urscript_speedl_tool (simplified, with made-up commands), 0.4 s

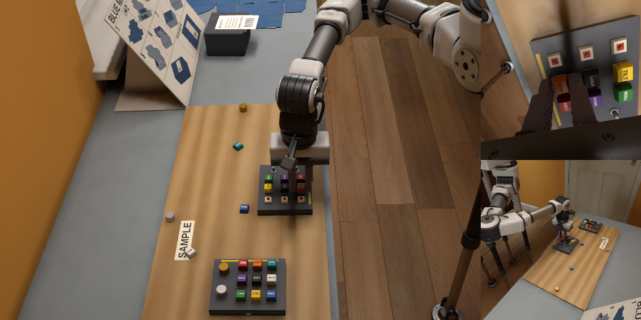R 47 835 832, 0 100 -1, -100 0 7, 19. Base. Camera 885, -6 67 74, 100 9 0

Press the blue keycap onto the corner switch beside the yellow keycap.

speedl(in_tool([0.001, 0.002, -0.026, 0.00, 0.00, 0.03]), a=5)
rq_move(181)
set_base([0.000, 0.000, 0.000])
